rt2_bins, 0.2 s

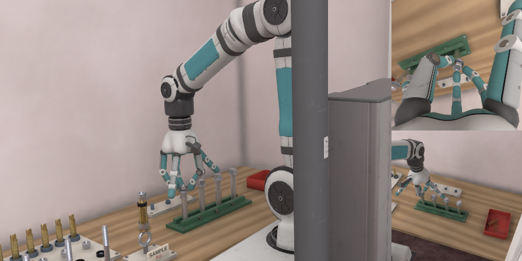R 439 -59 935, 0 0 -100, 98 17 0, 26, tips 0 -21 146, 110 -36 131, 12 17 147, -12 17 146, -112 -36 130. Camera -417 850 1337, 65 -73 -20, -76 -65 -5

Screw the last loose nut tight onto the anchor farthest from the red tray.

0 128 129 128 128 129 209 213 128 128 128 128 128 128 128 128 128 128 128 128 128 128 128
